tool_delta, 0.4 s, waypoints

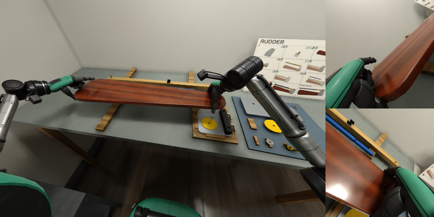R 217 340 374, 0 100 -4, 16 4 99, 96, tips 15 -11 123, 21 111 121, 5 101 126, -13 102 122, -27 99 105. L -423 337 475, 34 84 42, -53 54 -66, 57, tips 15 -14 109, 24 -127 113, 6 -43 74, -10 -40 66, -21 -39 60. Base. Head 10 38. Camera 434, -2 71 71, 100 2 0

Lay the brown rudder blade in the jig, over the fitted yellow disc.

R503455517498499500491t495516501i499477506m501483500r501492501l501501500 L519539488499499500498t501498498i500500500m500500501r500500500l500500501 B500500500
